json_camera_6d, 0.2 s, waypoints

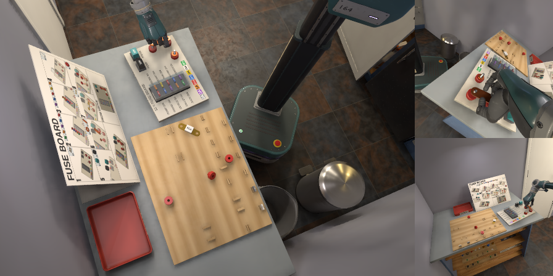R -168 -357 1153, 3 26 97, 50 84 -24, 9, tips 18 30 107, 18 62 108, 6 45 62, -11 43 56, -22 41 51. Base. Camera 1045, 8 -31 -95
{"arm": {"position": [-0.168, -0.357, 1.153], "rotation": [0.868, -0.486, 0.099, 0.495, 0.835, -0.239], "gripper": 0.009, "thumb": [0.018, 0.030, 0.107], "index": [0.018, 0.062, 0.108], "middle": [0.006, 0.045, 0.062], "ring": [-0.011, 0.043, 0.056], "little": [-0.022, 0.041, 0.051]}, "base": [0.000, 0.000, 0.000]}

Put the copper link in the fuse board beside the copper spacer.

{"arm": {"position": [-0.168, -0.356, 1.155], "rotation": [0.855, -0.508, 0.104, 0.518, 0.823, -0.234], "gripper": 0.000, "thumb": [0.018, 0.038, 0.103], "index": [0.019, 0.053, 0.104], "middle": [0.006, 0.045, 0.062], "ring": [-0.011, 0.043, 0.056], "little": [-0.021, 0.041, 0.052]}, "base": [0.000, 0.000, 0.000]}
